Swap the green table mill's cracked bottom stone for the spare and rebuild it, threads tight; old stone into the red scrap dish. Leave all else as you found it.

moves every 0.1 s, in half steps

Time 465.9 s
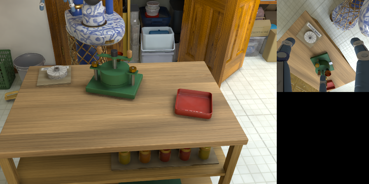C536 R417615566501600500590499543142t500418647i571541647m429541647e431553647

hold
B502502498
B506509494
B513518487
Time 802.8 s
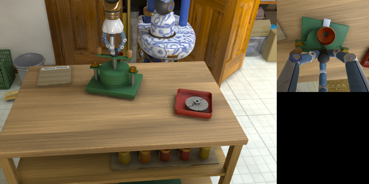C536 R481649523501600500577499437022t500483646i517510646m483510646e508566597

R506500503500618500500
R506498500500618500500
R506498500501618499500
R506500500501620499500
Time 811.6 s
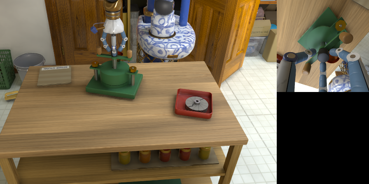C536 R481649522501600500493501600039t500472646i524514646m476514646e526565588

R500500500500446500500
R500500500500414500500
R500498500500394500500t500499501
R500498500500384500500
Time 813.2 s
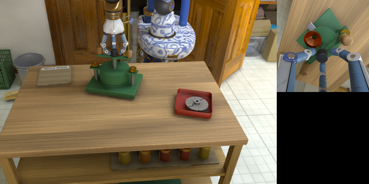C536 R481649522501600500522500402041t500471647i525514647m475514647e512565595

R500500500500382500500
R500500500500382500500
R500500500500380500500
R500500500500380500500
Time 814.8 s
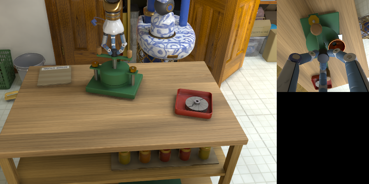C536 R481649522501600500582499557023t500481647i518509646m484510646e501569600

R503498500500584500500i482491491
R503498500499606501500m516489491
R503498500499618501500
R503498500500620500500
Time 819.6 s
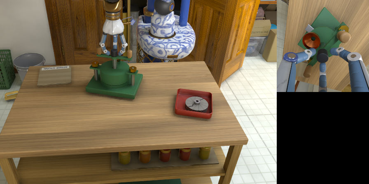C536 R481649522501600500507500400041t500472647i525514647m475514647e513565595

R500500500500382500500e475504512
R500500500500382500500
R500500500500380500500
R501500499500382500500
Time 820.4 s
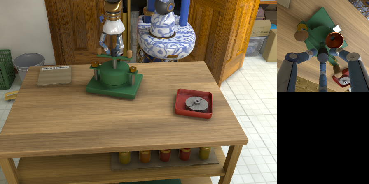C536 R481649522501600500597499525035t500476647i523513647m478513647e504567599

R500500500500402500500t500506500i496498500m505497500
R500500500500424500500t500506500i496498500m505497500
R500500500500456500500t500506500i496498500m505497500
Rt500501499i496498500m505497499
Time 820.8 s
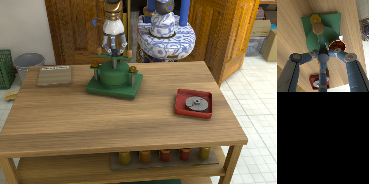C536 R481649522501600500575500566026t500480648i520512647m482510648e500569600

Rt500506498i495497498m506497497
Rt500511495i488493494m513493493
R500500500500504500500t500516492i483489490m519490489
R500500500500532500500
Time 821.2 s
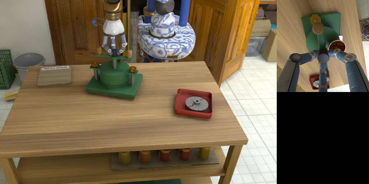C536 R481649522501600500578499563023t500482647i518511646m484510646e500569600

R501498501500564500500m517489490
R501498501500592500500t500514493
R501498501500610500500
R501498501500616500500
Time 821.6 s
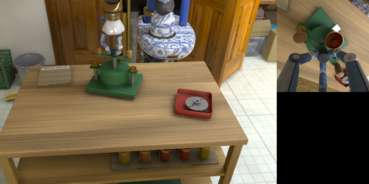C536 R481649522501600500600499498023t500481647i518510646m484509646e504567599

R501498501500618500500
R503498500500620500500
R503496500500620500500
R503496500500618500500
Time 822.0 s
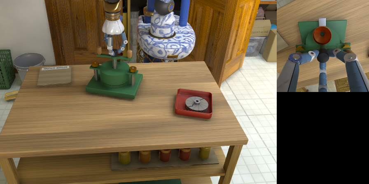C536 R481650522501600500562499421023t500481647i518510646m484509646e509566596

R503496500500618500500
R503496500500620500500
R503496500500620500500e513496494
R504496499500618500500
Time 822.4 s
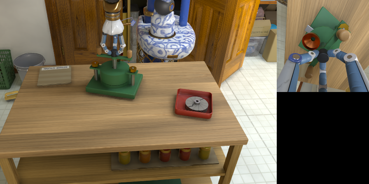C536 R481650523501600500479500402023t500481647i518510646m484509646e513565595

R504496499500618500500
R504496499500620500500
R503496497500618500500
R503496497500618500500
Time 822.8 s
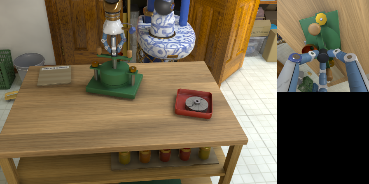C536 R481650523501600501412501453023t500481646i517511646m483509646e517565593

R503496497500618500500t500515493i486490492m516488490
R503496497499620501500
R503496497499618501500
R503496497500618500500
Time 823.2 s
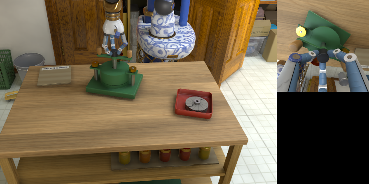C536 R481650523501600500408501538023t500481646i518511646m483509646e521564591

R503496497500620500500
R501496499500620500500
R501496499500616500500t500512495i488491494m513490493
R500496497500598500500t500505498i495497498m505496498e509502495
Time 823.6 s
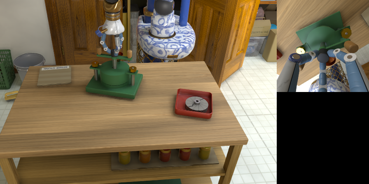C536 R481650523501600500468500595023t500481647i518511646m483510646e525565588

R501496499500576500500t500499500i500501500m499500500
R501496499500544500500i501500500m499500500
Rt500498500i501501500m498500500
Rt500498499i501501499m498501499
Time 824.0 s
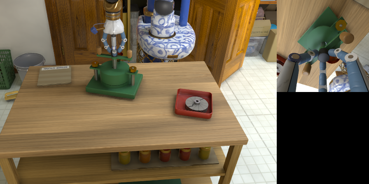C536 R481649522501600500495500600028t500479647i520513647m481511647e526565588

Rt500494499i503502499m495502499
Rt500493500i507503500m494504500
R499500501500496500500
R499500501500470500500i503501500
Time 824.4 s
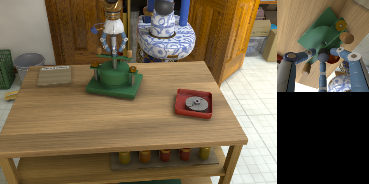C536 R481649522501600500491500600041t500472647i526515646m476514647e526565588

R500500500500436500500i499499500
R500500500500408500500
R500500500500390500500
R500500500499382501500
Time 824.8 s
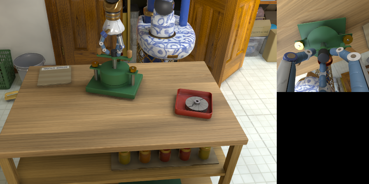C536 R481649522501600500429501571041t500472647i525514646m475514647e523565589

R500500500499382501500
R500498500500380500500
R500498500501382499500
R499500501499382499500
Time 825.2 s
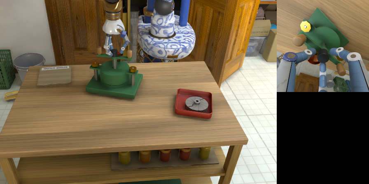C536 R481649522501600500400501491041t500472647i524514646m475514647e520565591

R500500500499380499500e477500513
R500500500500380500500
R500500500500380500500
R500500500500382500500
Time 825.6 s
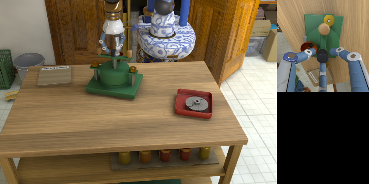C536 R481649522501600500444500417041t500472647i524514646m475514647e516565593

R500500500500380500500
R500500500500382500500
R500500500500382500500
R500500500500382500500
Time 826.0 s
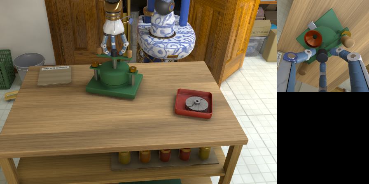C536 R481649522501600500528500404041t500472647i524514646m475514647e512565595

R500500500500382500500e473506512
R500500500500380500500
R499500501500382500500
R500500500501380499500
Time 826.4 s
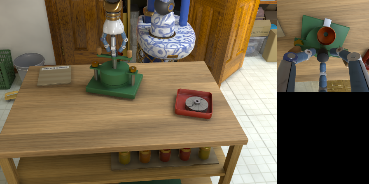C536 R481649522501600500592499460041t500472647i524514646m475514647e507566597

R500500500501382499500t500502500i499499500m502499500
R500500500500382500500t500505500i496498500m505497500
R500500500500384500500t500505500
R500500500500400500500t500505500i496498500m505497500
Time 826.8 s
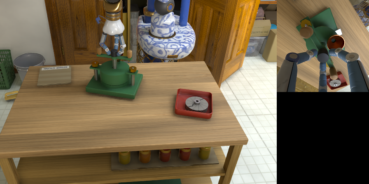C536 R481649522501600500590499543032t500476647i521512646m479512647e503568599

R500500500499424499500t500505500i496498500m505497500
R501500501500456500500t500505500i496498500m505497500
R500500500500484500500t500505500i496498500m505497500
R500500500t500501499i500499500m502499499
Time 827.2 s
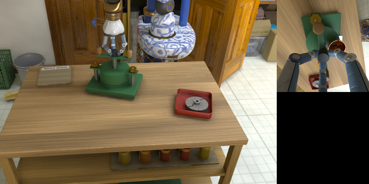C536 R481649522501600500575499566025t500480647i519511647m482510648e501569600

Rt500512495i486492493m515492492
R500500500500504500500t500523487i472483481m529484479
R500500500500532500500t500532479i463478469m538478467
R500498500500566500500t500529481i466480472m535480471
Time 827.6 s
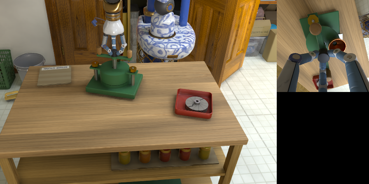C536 R481650522501600500585499553021t500482646i517510646m484508646e501569599

R500498503500594500500t500523487i471483480m529484480
R501498501500610500500t500525485i468481476m532483476e517492495
R501496501501616501500t500528483i466480473m535481472
R501496501500618500500t500530481i464479470m536480470
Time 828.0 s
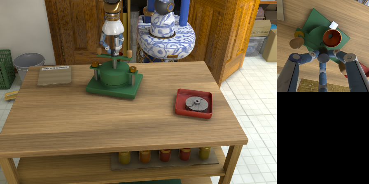C536 R481650522501600500597499475021t500482646i517510646m484508646e505567598

R503496503500620500500
R504496502500620500500
R504496502500618500500t500529481m536481470
R504496502500618500500
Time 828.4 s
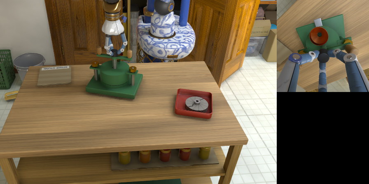C536 R481650523501600500543499410021t500482646i517510646m484508646e510566596

R504496499500618500500
R504496499500620500500
R504496499500620500500
R506496497500620500500
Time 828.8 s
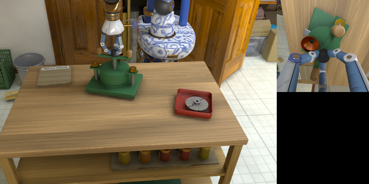C536 R481650523501600500457500410021t500482646i517510646m484508646e514565594

R504496496500620500500
R504496496500618500500e512500492
R503496497500602500500
R502496496500582500500
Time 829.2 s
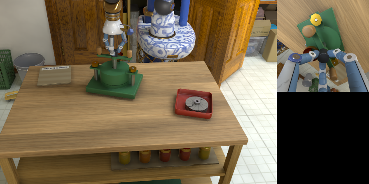C536 R481650523501600500406501467021t500482646i517510646m484508646e517565592

R502496496500572500500
R502496496500570500500
R502496496500570500500
R502496496500570500500
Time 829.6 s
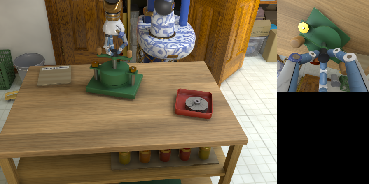C536 R481650523501600501402501518021t500482646i519508646m486511646e520565591

R500496494499570501500
R499496493499568501500i461483471m532477472
R498496491499554501500i458486470m528475473
R497500497500484500500i458486471m528474472
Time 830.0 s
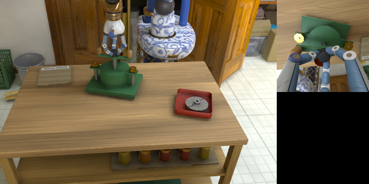C536 R482650523501600500416501554022t500483645i521503645m491516645e522564590

Rm528472470
Ri461486473m530472469
hold
hold
Rt500520489i473489484m522482482
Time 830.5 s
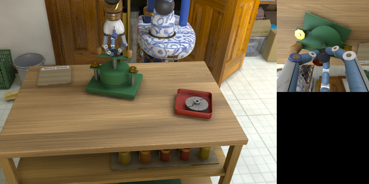C536 R482650523501600500409501541022t500483645i522503645m492516645e522564590

R500500500500498500500t500505498i493498498m506495497
R500500500500496500500t500499500i500501500m499500500
R500500500500494500500t500499500i500501500m498500500
R500502500500492500500t500499500i500501500m498500500
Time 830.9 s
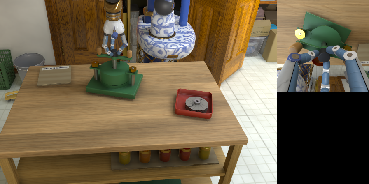C536 R482650523501600500408501539026t500481646i524504646m490517646e522564591

R500502500500488500500t500498500i501501500m498500500
R499500501500476500500t500493500i504506500m490502500
R499500501500460500500t500490500i505508500m487503500
R500500500500440500500t500494501i502509501m488499501
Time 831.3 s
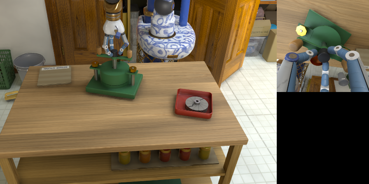C536 R481650523501600500402501522037t500474646i527508646m482518645e521564591

R501500499501422499500t500502501i495504501m499493501
R500500500501416499500t500504501m500494501
R500500500500416500500t500505500m502496500
R500498500499430499500t500506500i495498500m504497500
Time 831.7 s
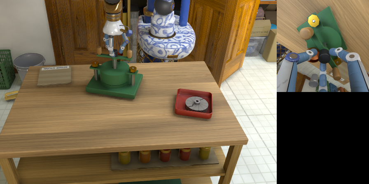C536 R482651523501600501407501463034t500476647i523513647m478513647e519564592

R500498500499448499500t500506500i495497500m504497500
R500500500500470500500t500505500i495497500m504497500
Rt500505500i499499500m504497500
Rt500501500i498499499m501500500
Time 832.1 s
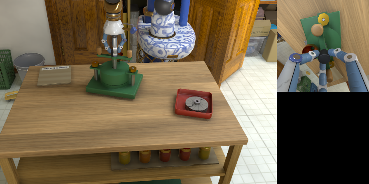C536 R481650523501600501419501441026t500482647i520512648m481510647e518564593

Rt500512494i483490491m516491492
R500500500500506500500t500521488i471483482m527485482
R500500500500530500500t500522487i470482480m529484480
R501498499500556500500
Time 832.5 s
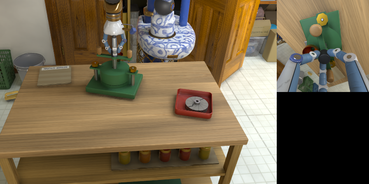C536 R481651523501600501414501448022t500484646i519509647m484510646e518564592

R501496499500568500500i470486481m527483481
R503496497500570500500i468488480m525481481
R503494497500572500500t500523486i464488477m527478478
R503494497501572501500t500525484i461488473m530475474
